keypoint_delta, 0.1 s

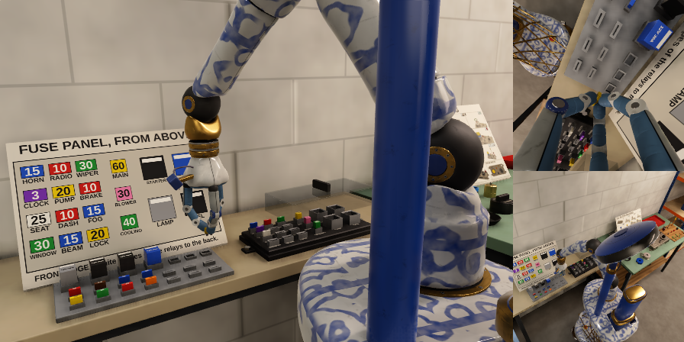R -108 289 770, 0 100 0, -47 0 88, 1, tips 0 -11 146, 6 5 145, -5 5 145. Base. Camera 376, -1 22 97, 100 3 0

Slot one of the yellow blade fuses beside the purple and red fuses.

R542500535504501496500501504t500516491i484489488m517489488 B500500500
